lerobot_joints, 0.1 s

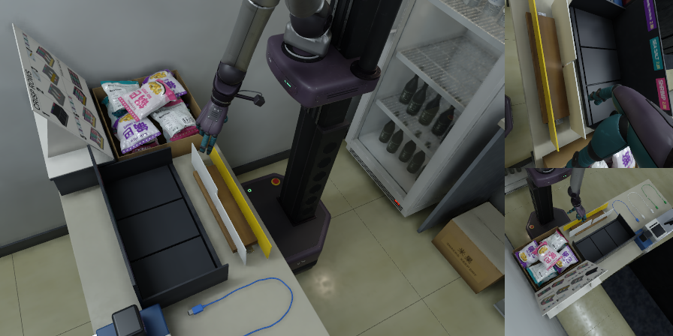R joints -33 44 -22 133 -38 -21 10, 372 56 1020, -9 -38 -92, 71 63 -33, 96, tips 15 -12 123, 24 105 124, 6 106 125, -10 40 67, -21 39 60. Torso joints 919. Base. Camera 683 838 1896, -32 -55 -77, -90 42 8
{"j1.pos": -32.7, "j2.pos": 43.5, "j3.pos": -22.3, "j4.pos": 133.3, "j5.pos": -38.3, "j6.pos": -20.6, "j7.pos": 10.1, "grip.pos": 100, "thumb_x.pos": 15.1, "thumb_y.pos": -12.3, "thumb_z.pos": 123.0, "index_x.pos": 23.9, "index_y.pos": 105.4, "index_z.pos": 124.3, "middle_x.pos": 6.1, "middle_y.pos": 106.3, "middle_z.pos": 125.3, "ring_x.pos": -9.6, "ring_y.pos": 39.8, "ring_z.pos": 66.5, "little_x.pos": -20.8, "little_y.pos": 38.9, "little_z.pos": 59.6, "t1.pos": 918.7, "forward.pos": 0.0, "left.pos": 0.0, "turn_left.pos": 0.0}

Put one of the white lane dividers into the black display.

{"j1.pos": -22.6, "j2.pos": 44.4, "j3.pos": -19.0, "j4.pos": 133.2, "j5.pos": -40.4, "j6.pos": -32.9, "j7.pos": 27.8, "grip.pos": 100, "thumb_x.pos": 14.9, "thumb_y.pos": -12.0, "thumb_z.pos": 123.1, "index_x.pos": 23.5, "index_y.pos": 105.5, "index_z.pos": 124.3, "middle_x.pos": 6.1, "middle_y.pos": 106.3, "middle_z.pos": 125.3, "ring_x.pos": -9.5, "ring_y.pos": 39.9, "ring_z.pos": 66.3, "little_x.pos": -20.9, "little_y.pos": 38.5, "little_z.pos": 60.3, "t1.pos": 917.9, "forward.pos": 0.0, "left.pos": 0.0, "turn_left.pos": 0.0}
